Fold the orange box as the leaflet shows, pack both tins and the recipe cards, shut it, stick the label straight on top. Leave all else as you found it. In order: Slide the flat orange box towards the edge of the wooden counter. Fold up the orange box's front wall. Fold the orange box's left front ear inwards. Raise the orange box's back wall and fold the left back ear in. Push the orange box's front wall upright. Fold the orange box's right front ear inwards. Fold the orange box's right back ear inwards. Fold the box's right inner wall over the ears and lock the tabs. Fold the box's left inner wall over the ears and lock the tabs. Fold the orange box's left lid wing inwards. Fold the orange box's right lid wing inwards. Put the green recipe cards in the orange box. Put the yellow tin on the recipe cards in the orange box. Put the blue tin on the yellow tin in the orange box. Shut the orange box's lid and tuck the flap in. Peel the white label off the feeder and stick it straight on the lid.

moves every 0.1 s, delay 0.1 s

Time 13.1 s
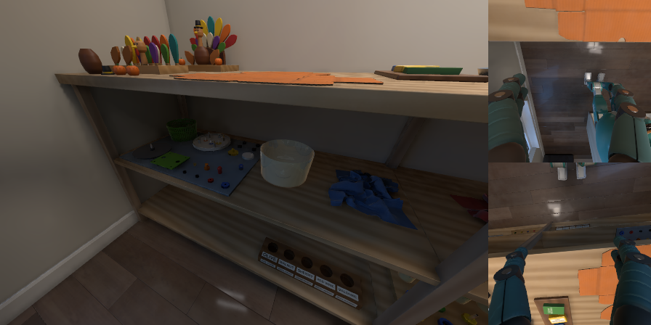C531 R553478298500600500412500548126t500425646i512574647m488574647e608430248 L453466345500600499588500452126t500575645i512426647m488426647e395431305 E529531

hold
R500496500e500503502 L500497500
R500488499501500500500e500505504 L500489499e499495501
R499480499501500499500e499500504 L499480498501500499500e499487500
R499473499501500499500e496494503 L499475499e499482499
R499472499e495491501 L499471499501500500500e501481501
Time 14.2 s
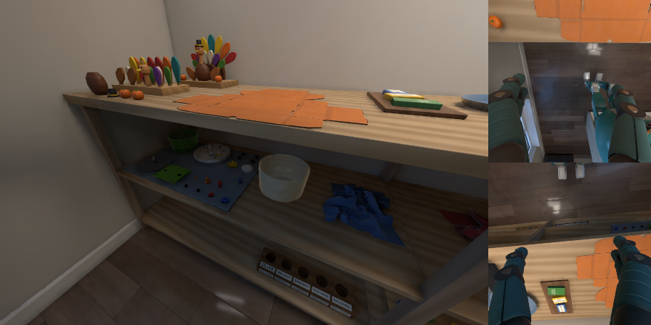C531 R551477295501600502413500548126t500425646i512574647m488574647e602443245 L451466341501600502588500452126t500575645i512426647m488426647e394436301 E529531

R501488501499500500500e489492492 L501488502499500500500e504487499
R501498502498500501500e490500494 L502499503498500501500e505495501
R501506503498500501500e495508499 L502506503498500501500e505503504
Re500508502 Le502506504
hold
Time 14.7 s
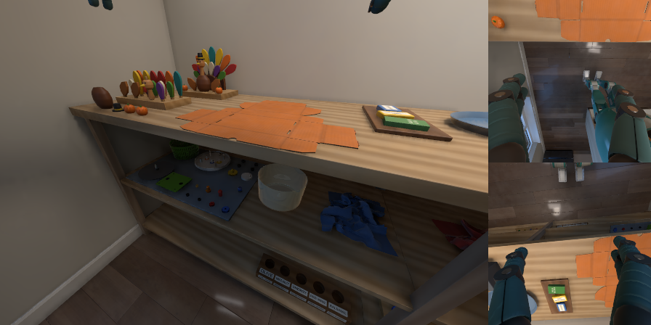C531 R552486295500600499412500548126t500425646i512574647m488574647e598453243 L452475342500600498588500452126t500575645i512426647m488426647e396444302 E529531

hold
hold
R500499499 E493497
E471486
E440471
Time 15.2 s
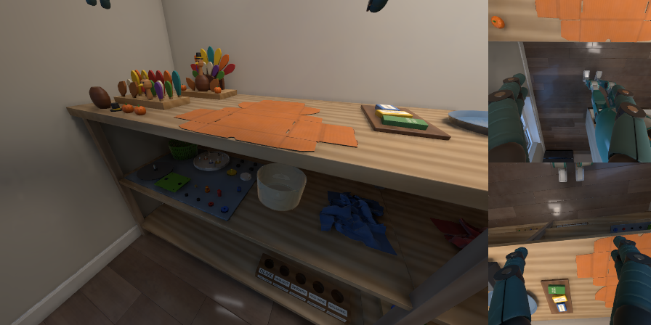C530 R549485297500600500411500545126t500425646i512574647m488574647e597453246 L447474340500600499590500456126t500575645i512426647m488426647e393444298 E527530

E414458
E405454
E417460
E446474
hold
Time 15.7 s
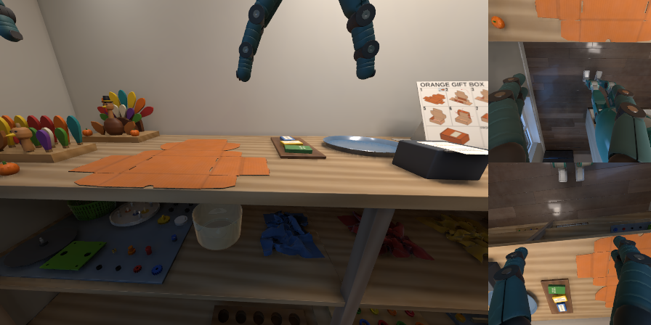C518 R515490309500600500400500503126t500425646i512574647m488574647e580458284 L405479306500600499600500497126t500575645i512426647m488426647e373449245 E502518

hold
hold
hold
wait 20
Rt500504500i500496500m500496500 Lt500496500i500504500m500504500
R500499500t500512500i500488500m500488500e501495498 L500499500t500488500i500512500m500512500
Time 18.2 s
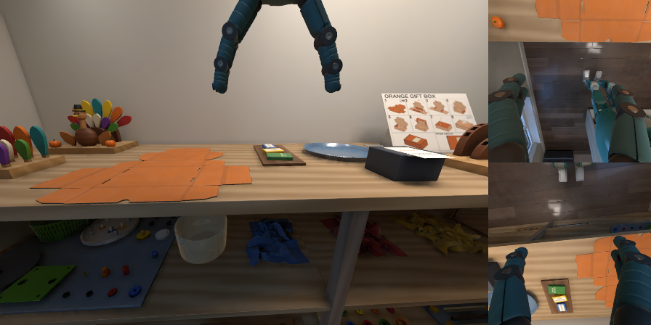C517 R513491310500600500400500500126t500426646i512573647m488573647e578458286 L402479302500600499600500501126t500574646i512427647m488427647e373449240 E500517

Re501494498 Lt500488500i500512500m500512500
Rt500510499i500490499m500490499 Lt500490500i500511500m500511500
Rt500507499i500490499m500490499 Lt500493500i500511500m500511500
Rt500506500i500489500m500489500 Lt500494500i500511500m500511500
Rt500506500i500488500m500488500 Lt500495500i500511500m500511500
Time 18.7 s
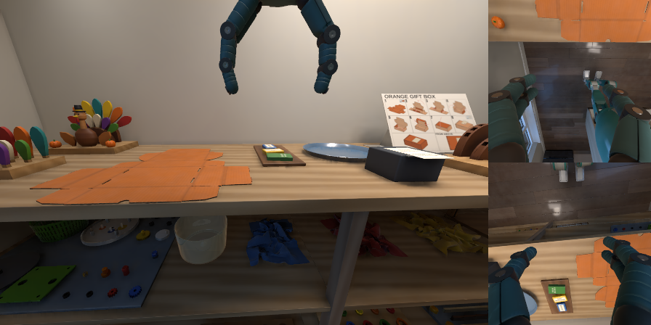C517 R513491310500600500400500500096t500441645i512555646m488555646e579457286 L402479302500600499600500501096t500559646i512446647m488446647e373449240 E500517

Rt500506500i500487497m500487497 Lt500494500i500511499m500511499 B500501500
Rt500507500i500488494m500488494 Lt500493499i500511494m500511494 B501505501
Rt500508500i500487487m500487487 Lt500492499i500512489m500512489 B503511502
Rt500509499i500488487m500488487 Lt500491499i500513485m500513485 B505516502
Rt500509495i500491490m500491490 Lt500491495i500510489m500510489 B506521502
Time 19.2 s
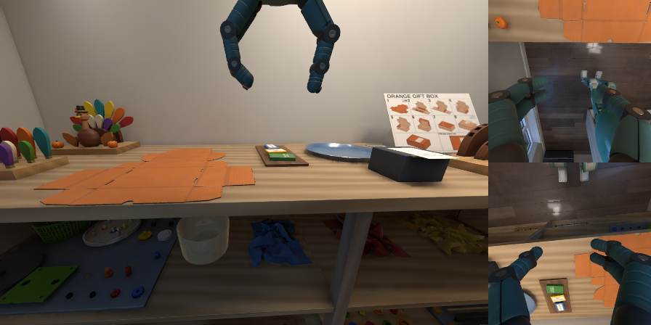C517 R513491310500600500400500500065t500452645i512534635m488534635e578457286 L402479302500600500600500501066t500548645i512465637m488465637e373449240 E500517

Rt500510492i500497496m500497496 Lt500491492i500503494m500503494 B506525503
Rt500510488i500498499m500498499 Lt500491489i500502498m500502498 B507528504
Rt500511490 Lt500489491i500502499m500502499 B508531505
Rt500510498i500494498m500494498 Lt500489499i500507498m500507498 B509534505
Rt500496504i500500499m500500499 Lt500503504i500501500m500501500 B509535505
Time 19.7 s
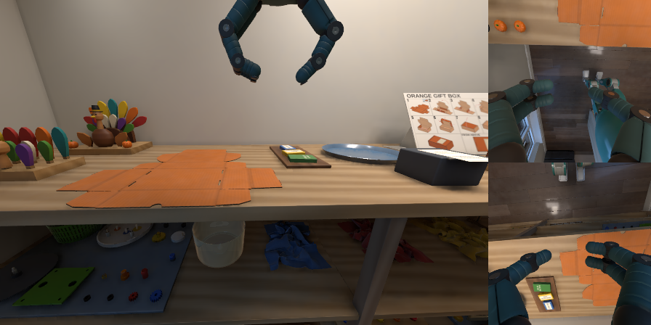C517 R513491310500600500400500500043t500469633i512528631m488528631e578457286 L402479302500600500600500501043t500532634i512472630m488472630e373449240 E500517

Rt500498499i500501500m500501500 Lt500502500 B510536505
Rt500500495 Lt500500493 B510535505
Rt500504494 Lt500496493 B509534505
Rt500506497i500495498m500495498 Lt500496497i500503499m500503499 B508533504
Rt500502499i500501500m500501500 Lt500491497i500508497m500508497 B508531504
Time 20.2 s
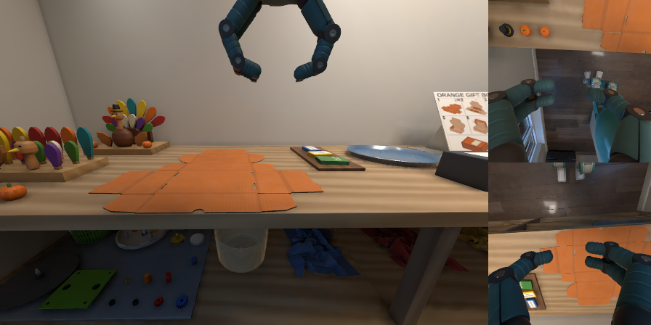C517 R513491310500600500400500500042t500470630i512528630m488528630e579457286 L402479302500600499600500501042t500531630i512472630m488472630e373449240 E500517

Ri500501500m500501500 Lt500497499i500501500m500501500 B507527504
Lt500501499i500497501m500497501 B506523503
B505519502
B504515502
B503510502
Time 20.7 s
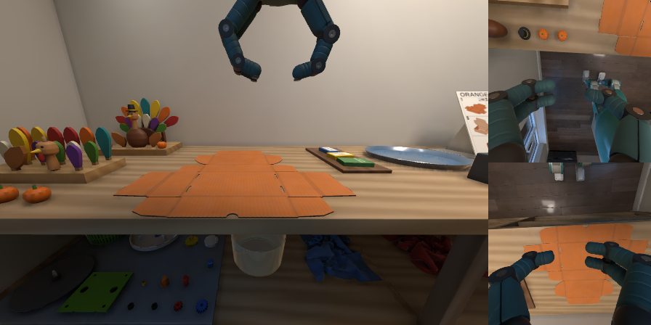C517 R512491310501600500400501500041t500470630i512529630m488529630e579457286 L402479302500600499600500501041t500529629i512472630m488472630e373449240 E500517

hold
hold
hold
hold
hold
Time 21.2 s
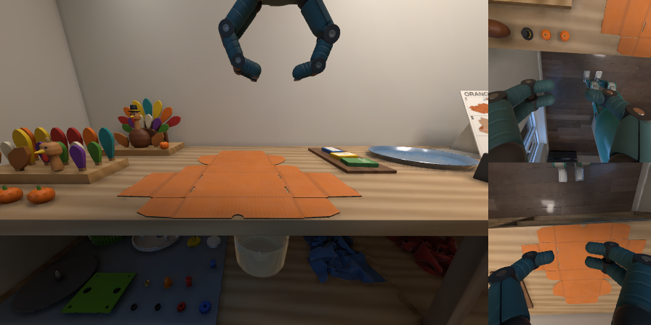C517 R513491310500600500400500500042t500470630i512529630m488529630e578457286 L402479302500600499600500501041t500530629i512472630m488472630e373449240 E500517

hold
R500500501
R500501504501500501500
R499502509503500502500
R498504515506501502500
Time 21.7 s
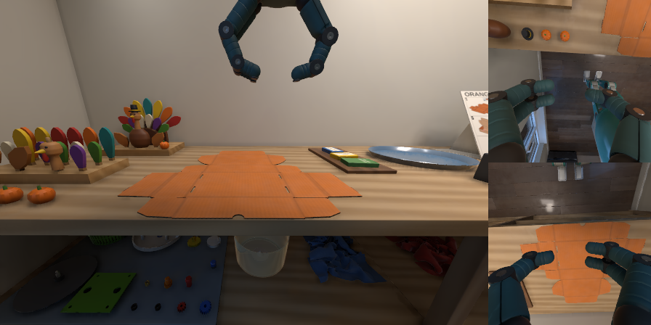C517 R512491312499600502400499500042t500470630i512529630m488529630e579457286 L402479302500600499600500501041t500530629i512472630m488472630e373449240 E500517

R498505520508501503500
R498505525509500504500
R499505531511500504500e505501499
R500505537514500504500e506500498
R502503542517499504500
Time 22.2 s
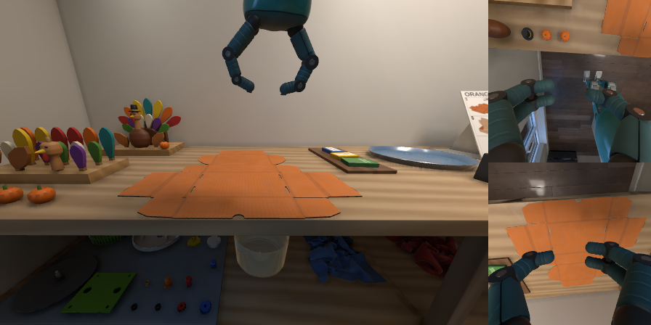C517 R511494328492597521400492499042t500470630i512529630m488529630e581458286 L402479302500600499600500501041t500530629i512472630m488472630e373449240 E500517

R504502547519498503500
R507500550521497502500
R510496553524496500500
R513492555526495498500
R515488555528493495500
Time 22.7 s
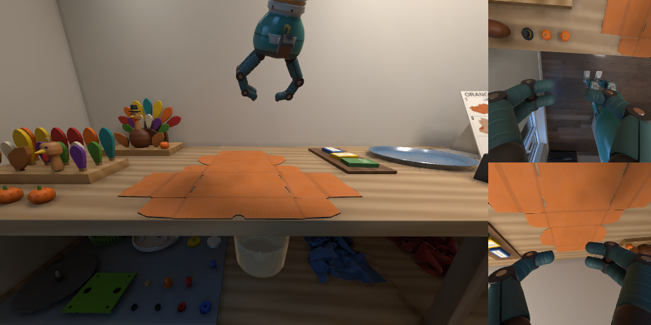C517 R516492357488581558401493489042t500470630i512529630m488529630e585462285 L402480302500600499600500501041t500530629i512472630m488472630e373449240 E500517

R517485553529491492500
R519482550530489488500
R520479546531488485500
R518479540531487481500
R515479533530485477500
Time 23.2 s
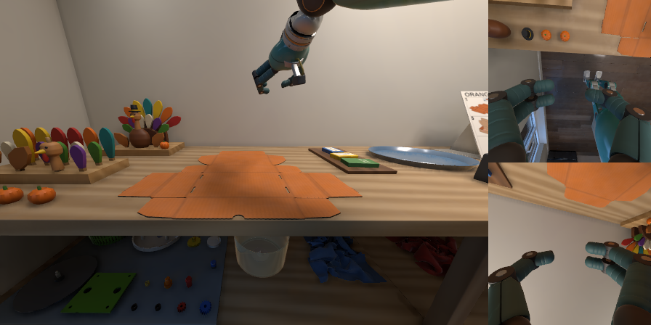C517 R526482384487541590408529473042t500470630i512529630m488529630e590466283 L402480302500600499600500501041t500530629i512472630m488472630e373449240 E500517

R512481525529484474500
R508486518528483471500
R504493511526482467500
R498499504525481465500
R491501499523480467500
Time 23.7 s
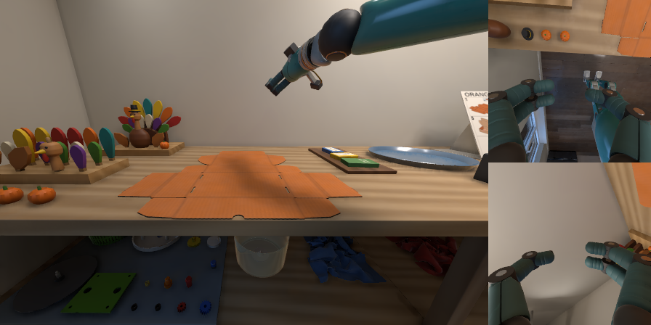C517 R528475393467506594453585478042t500470630i512529630m488529630e596469281 L402480302500600499600500501041t500530629i512472630m488472630e373449240 E500517

R481498494521478469500
R474497489518478471500
R472503486515478472500
R476511485512479471500
R484519486509480471500e496497502
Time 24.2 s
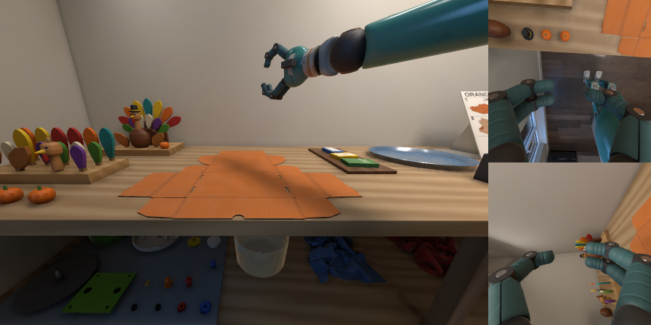C517 R515477387433508574513599502042t500470630i512529630m488529630e596468281 L402480302500600499600500501041t500530629i512472630m488472630e373449240 E500517

R493524487506482471500e497501502
R502530489502486472500e497500502
R509527491499488474500e497498501
R515529493497491474500e496498502
R521530494496493475500e496499502
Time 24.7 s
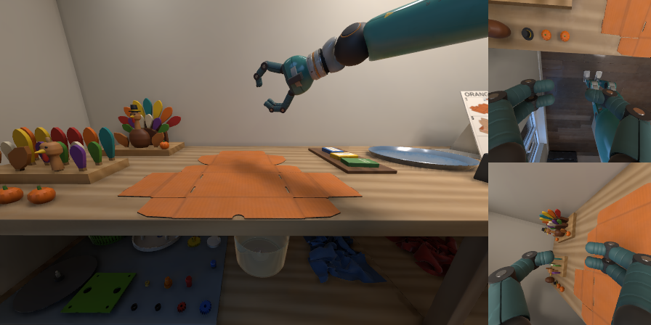C517 R517493381429543556559580514042t500470630i512529630m488529630e594468282 L402479302500600499600500501041t500530629i512472630m488472630e373449240 E500517

R526526496495495476500e497498501
R529525497494498477500e496498501
R530524497494500479500e497499501
R532517497495500481500e497497500
R532516497494501483500e497498501
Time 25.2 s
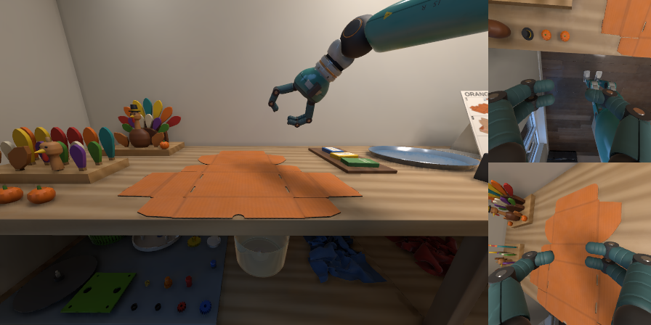C517 R534506378451574547586551510042t500470630i512529630m488529630e592467283 L402479302500600499600500501041t500530629i512472630m488472630e373449240 E500517

R529513497494502485500e497499501
R526511497495503486500e498500501
R523506498496503489500e499498501
R519505498497502491500e498499501
R514504498498501493500e499500501
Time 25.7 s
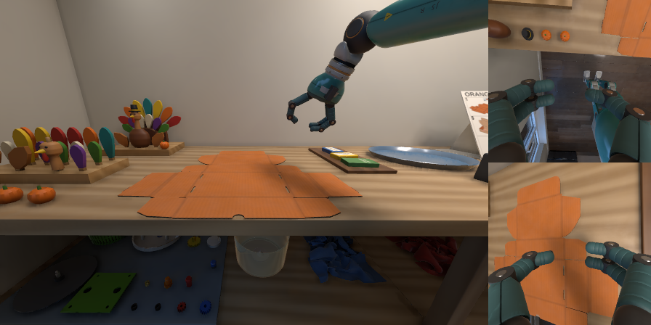C517 R548512377472587541595530502042t500470630i512529630m488529630e592467283 L402479302500600499600500501041t500530629i512472630m488472630e373449240 E500517

R508501499498501496500
R504502499499501498500
R501500500
hold
hold
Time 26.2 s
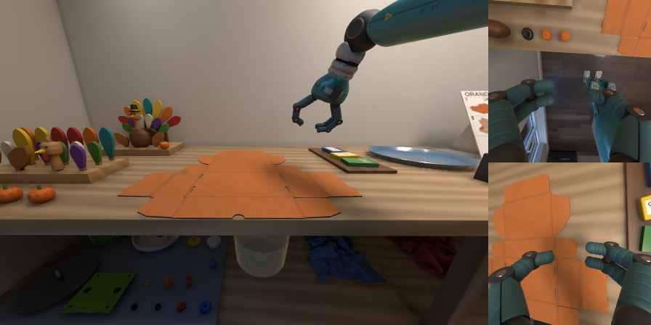C517 R551512377476588541597526501042t500470630i512529630m488529630e591466283 L402479302500600499600500501041t500530629i512472630m488472630e373449240 E500517

R499502500 L503504505501500499500
R499505500 L507509511502500499500
R500508500 L513517520503499498500
R500510500 L518523527505499497500
R500511500 L520526531505500497500
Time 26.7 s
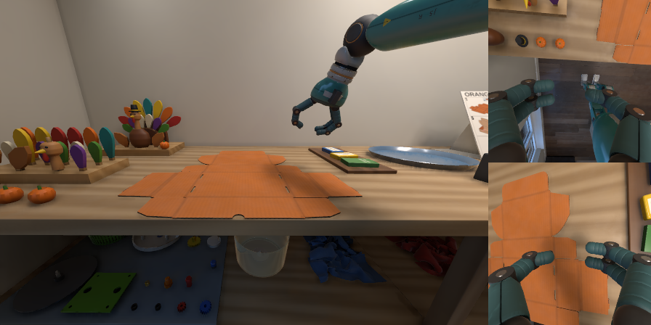C517 R551515376476588541597526501042t500470630i512529630m488529630e592468283 L408486310503600504600497502041t500530629i512472630m488472630e374452245 E500517

R500511500 L521527533506499497500
R500512500 L521528534506499496500
R500512500 L521528534506499496500
R500512500 L521528533507499496500
R500511501 L522527533507499497500
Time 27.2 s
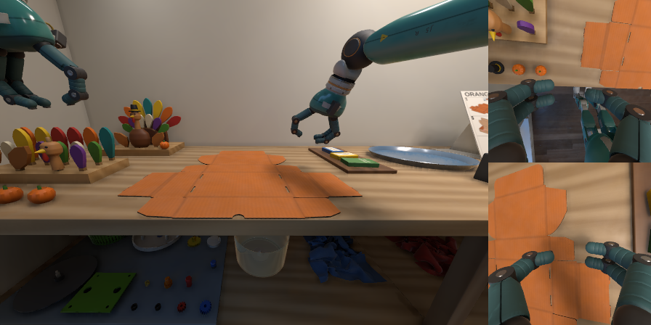C517 R551522376476588541597526501042t500470630i512529630m488529630e592471283 L419502329510598515599490502041t500530629i512472630m488472630e380460256 E500517

R500512500 L521528533506499497500
R500512500 L521528533506499496500
R500512500 L521528533506499496500
R500511500 L521527533507500497500
R500512500 L521528532507500497500
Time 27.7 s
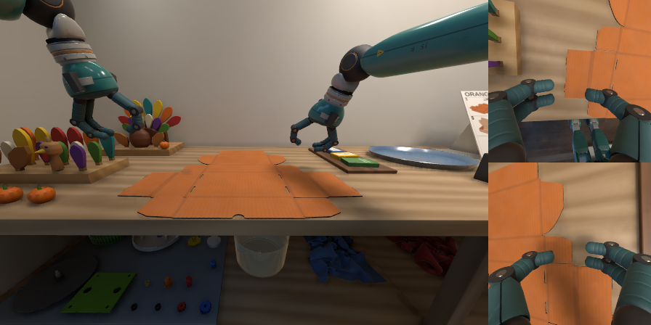C517 R551528376476588541597526501042t500470630i512529630m488529630e592474283 L431517348516595526599483502041t500530629i512472630m488472630e389470267 E500517

R500512500 L522528533506499496500
R500512500 L522528533506499496500
R500511501 L521528532506499497500
R500511500 L520527531506499497500
R500511500 L519525529506499497500
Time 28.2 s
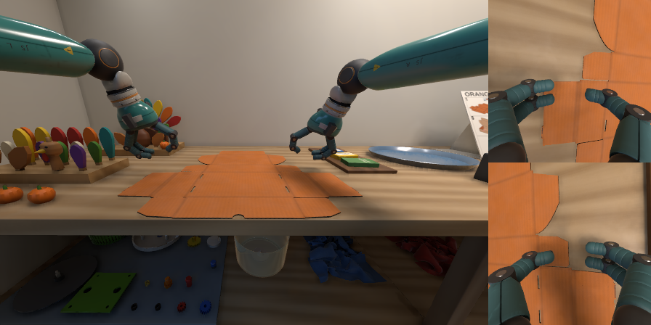C517 R551535377476588541597526501042t500470630i512529630m488529630e591478283 L443532367522591536597476501041t500530629i512472630m488472630e402480276 E500517

R500508500 L514518522505499498500
R500505500 L509511514503499499500
L504505506502500499500
hold
hold
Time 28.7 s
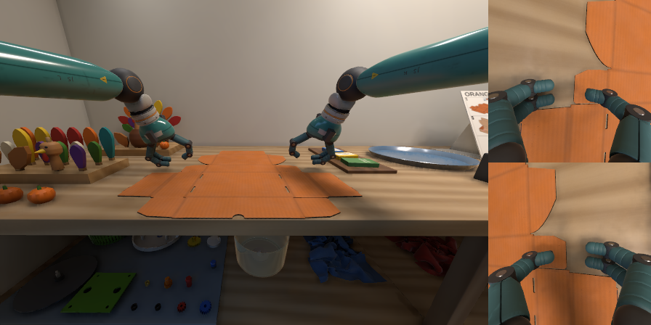C517 R551537377476588541597526501042t500470630i512529630m488529630e591479283 L448538374524588541597474501041t500530629i512472630m488472630e409484279 E500517

hold
R500502499 L500502500
R500505498 L500504500
R500508497 L501508500
R500510497 L501510500
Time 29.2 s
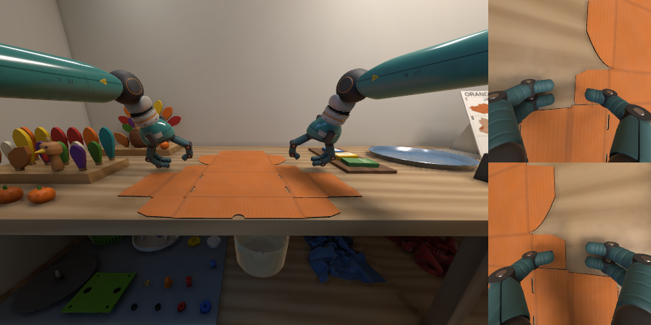C517 R551539376476588541597526501042t500470630i512529630m488529630e592480283 L448540374524588541597474501041t500530629i512472630m488472630e409485279 E500517

R499510497 L501510500
R499508496 L500508499
R500505492 L501506495m500499501
R501503488500501500500 L501506491
R502503482 L501506486499501500500m500497502
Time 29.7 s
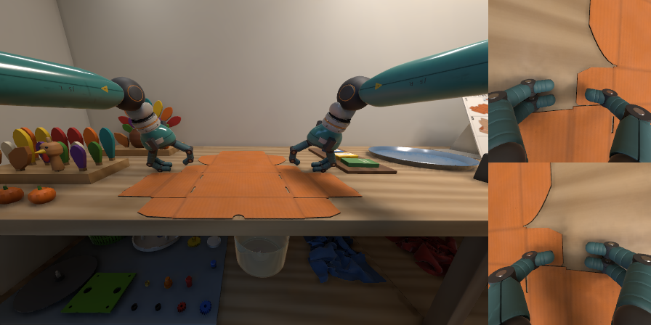C517 R551543372476588541597526501041t500470630i512529630m488528629e596481281 L448542372523588542597474500040t500530629i512472630m488474629e408486278 E500517

R502502477499502500500m500502502 L501505481499502500500m500496503
R502502473 L501505479
R501502472500502501500m500503503 L501504478499501499500m500494504
R501502472500502501500m500504503 L501504478499502499500
R502503473499502500500 L501505478m500493504
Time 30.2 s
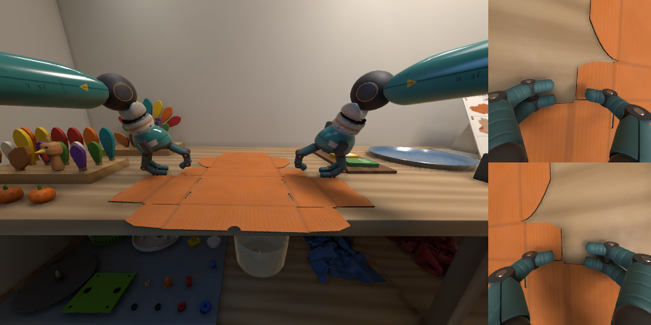C517 R551542359478588542597526498041t500470630i512529630m488527630e608478275 L449542362525588540597474497040t500530629i512472630m488473629e399486273 E500517

R502503474 L501505479500501500500m500493504
R501503476499502501500m500505503 L501505481500502500500m500493504e486497490
R501503481 L500505485m500493504
R501503487m500506503 L500506489m500493504
R501504493 Lm500493503
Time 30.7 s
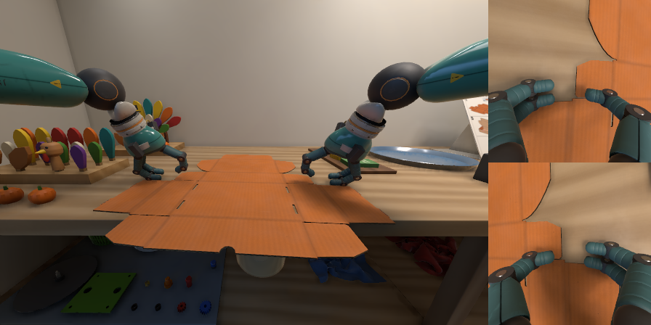C517 R552542348478588542596526496041t500470630i512529630m488528631e614477270 L450542354525588541597475494041t500530629i512472630m488472631e393485269 E500517

Rm500506502
hold
hold
Lm500493503 B496500500
Rm500507502 Lm500492503 B485500500
B475500500
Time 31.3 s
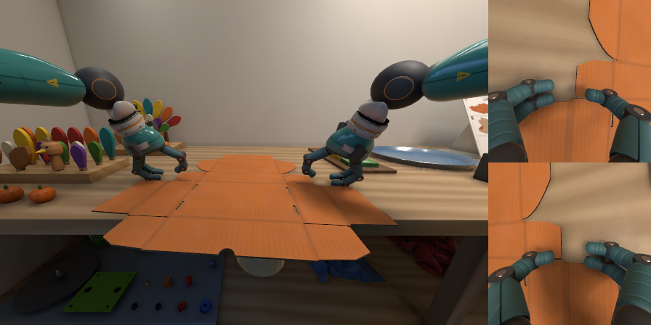C517 R552542348478588542597526496041t500470630i512529630m488528630e614476268 L450542354525588540597475494041t500530629i512472630m488472630e393484268 E500517

L499506492 B475500500
B486500500
hold
hold
L500507503499500499500m500495502
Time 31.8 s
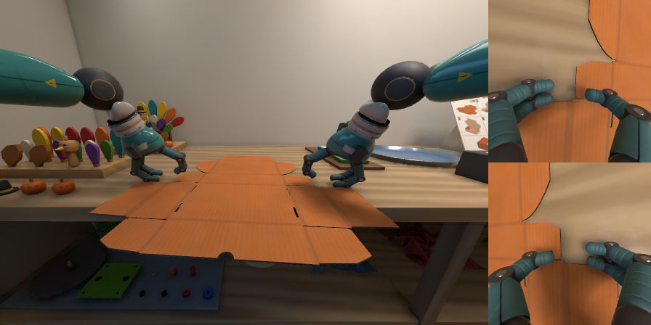C517 R552542347478588542596526495042t500470630i512529630m488530630e615476269 L450542353525588540597475495042t500530629i512472630m488470630e392484269 E500517

Rm500504503
hold
Rm500503503
Lm500495504
Lm500496504
hold
R500500501500500500500t500496500i500504501m500506503 L500500501500500500500
R499496503t500493507i500512513m500518514 L500496502
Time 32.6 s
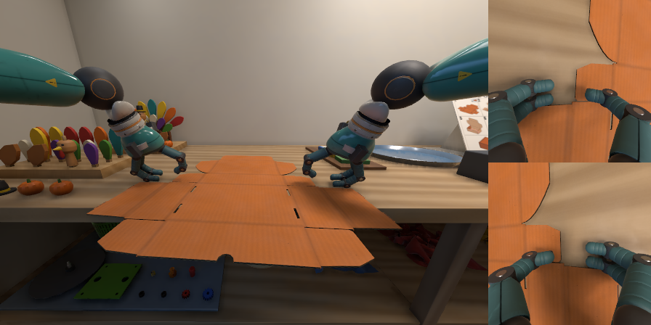C517 R552542347479588542597526495042t500470630i512529630m488530631e615476269 L450542353525588540597475495042t500530629i512472630m488470631e393484269 E500517

R497491504t500485514i500517516m500525517 L500491502500499499500m500497502
R489487501500500499500t500485514m500524514 L501485494499497498500m500501500
R481489497500500497500i500507506m500519508 L504484484498493497500m500504497
R471494492501500496500 L508489474497489495500
R462496486501499495500m500501500 L510494464496486494500m500503498
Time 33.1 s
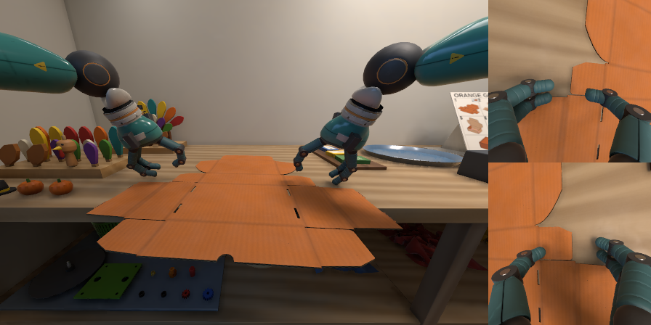C517 R546536347482589542597523495082t500452646i512547646m488556649e610473273 L451535348525588540596472503043t500530629i512472630m488469632e389480266 E500517

R459498482501499494500t500499500m500492498 L510498458495484494500
R458498482501499494500m500491498 L511500456495484494500
R460499482501499494500m500494498 L511500456495484494500
R462500483501499493500 L511500457494483493500
R469502487500500493500m500499499 L512499457494483493500
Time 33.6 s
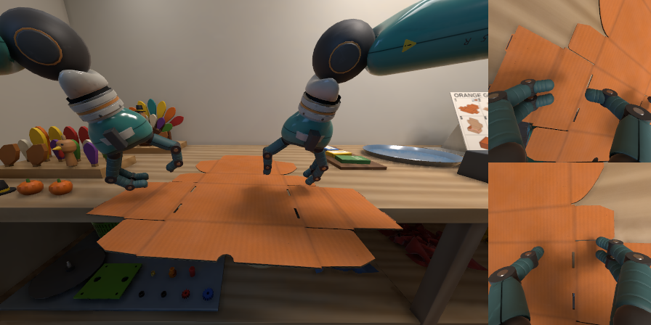C517 R524534337491589544599512497080t500451646i512548647m488548647e595473282 L457534325523589540587463534042t500530629i512472630m488471631e382480259 E500517

R477503490500501494500 L512500457495483493500
R486505493501502494500 L514501459496483493500
R492507495501503494500 L516503461496482493500e502505501
R495507496500503494500 L521507465497480492500
R495506497500503494500 L525510470498478491500
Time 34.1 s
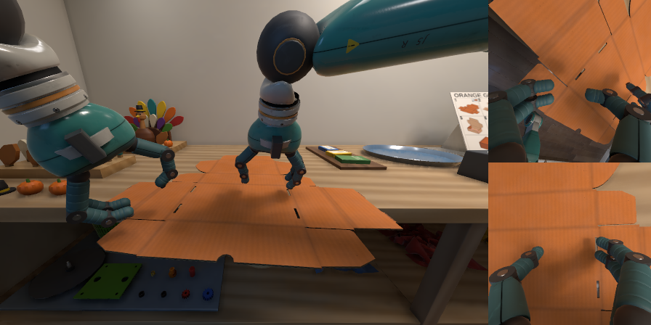C517 R514536333503589546600499494080t500451646i512548647m488547647e583473286 L465534302521589541565456562042t500530629i512472630m488471631e382483259 E500517

R495508497501503495500 L525514474498478491500
R496508498501502496500 L523516479499480492500
R498510498 L517519486500485494500
R499511499500500499500 L510521493500492497500
R500512499 L504519497499497499500
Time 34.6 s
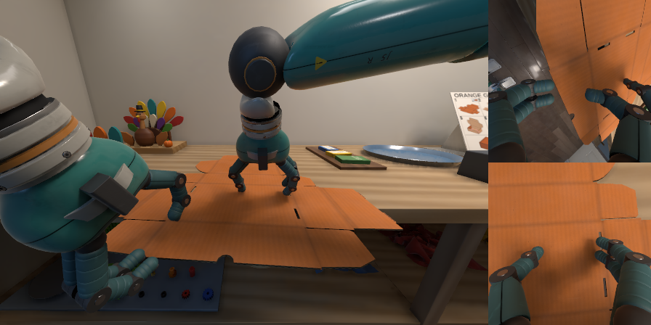C517 R513540332511588547599493490079t500451646i512548647m488547647e577474287 L476542291518587547534450580042t500530629i512472630m488471631e392499264 E500517

R500517499 L501514501
R501519499t500499500 L500508502500500500500
R502520499t500498500
Rt500497500
R503520499t500496501
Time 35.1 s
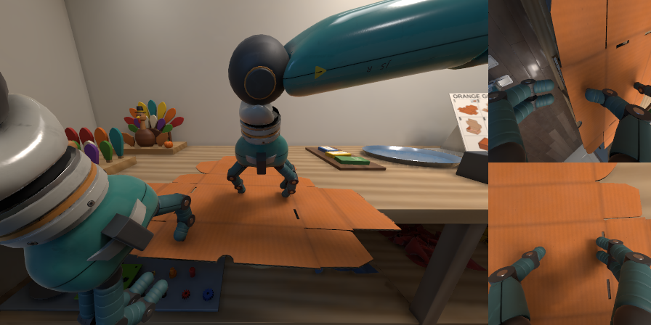C517 R512541332510587548599494491078t500454645i512548647m488549645e577475288 L477548291518587547532450581042t500530629i512472630m488471631e392502263 E500517

Rm500497502
Rt500495501
Rm500496502
Rt500494501m500496502
L500499503
Rt500494502m500496503 L500498505
Rt500493502
Rm500496502 L499499504
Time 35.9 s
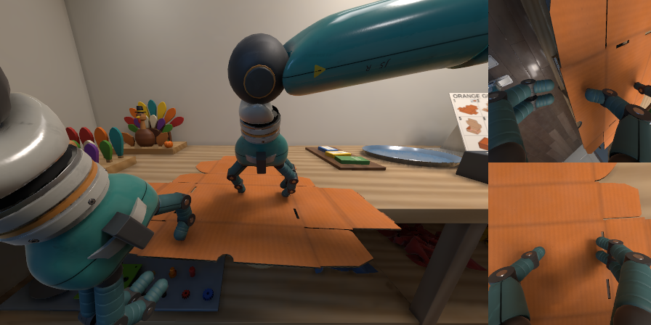C517 R512540332510587548599494490078t500453645i512548647m488549646e577475288 L477547292518587547532450580042t500530629i512472630m488471631e392502264 E500517

hold
Rt500497500m500498500
Rt500503500i500496500m500496500
Rt500508499i500493499m500493500 L500499505
Rt500507500 L501499510
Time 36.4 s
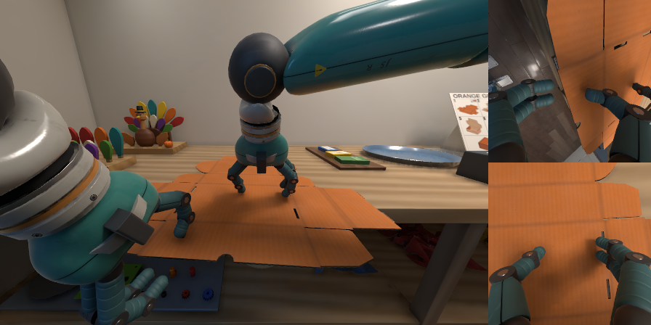C517 R512540332510587548599494491075t500454645i512545647m488550646e577475288 L477547292518587547532450580042t500530629i512472630m488471631e392501264 E500517

R503519499t500504500i500498500m500493501 L502497515
R504517499t500501501i500502500m500493501 L503494519e503491507
Rt500500501m500494501 L504487518e504487509
R504516499t500499501i500503500m500495501 L505480514
L506475512
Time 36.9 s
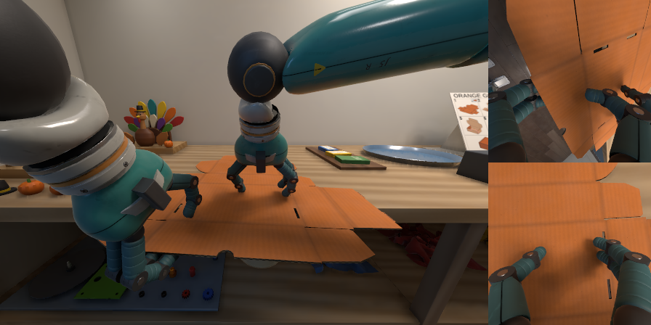C517 R512540332510587548599494491075t500454645i512544646m488550646e577475288 L478541300517587547532450581044t500530629i512468631m488470631e394496267 E500517

Rt500499501i500502500m500496501 L506473514499500500500m500501499
Ri500502500m500497501 L506474520498500500500i500505499
Rt500498501 L506479525496500501500i500507498m500503499
L505486529494500502500i500509498m500503499
L505493532493500503500i500510497
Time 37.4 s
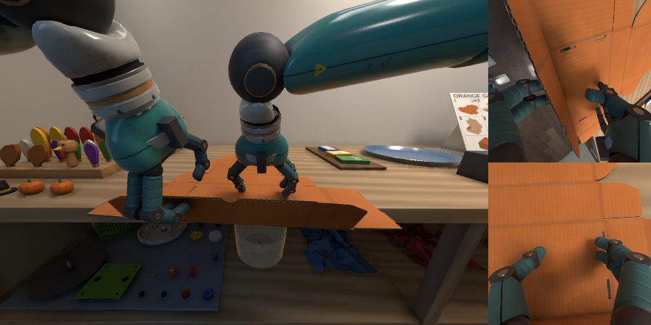C517 R512540332510587548599494490077t500454645i512546647m488549646e578475288 L480530310516590542533455583045t500530629i512465632m488471631e399489273 E500517

L504500532493500503500i500511496
L502506531494500502500i500512496m500499500
Rt500499500 L501508525495500502500i500512496m500499500
L500507517i500510497
Ri500501500 L500504505
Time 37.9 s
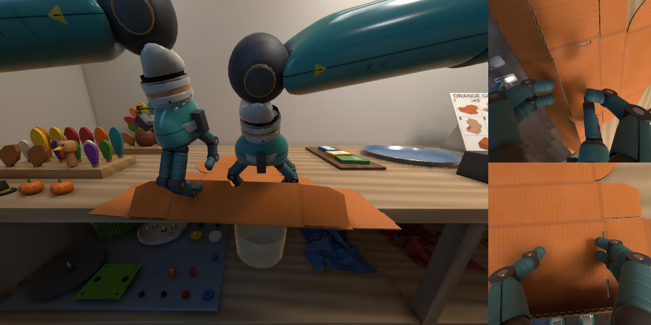C517 R512540332510587548599494490077t500453645i512546647m488548646e577475288 L481532322512594532534465587041t500530629i512472629m488471630e405487277 E500517

L499500495502500499500i500506499
L497497485506502498500
L495496476509505496500
L490499473512509494500i500500501
L484503473514514492500i500497502
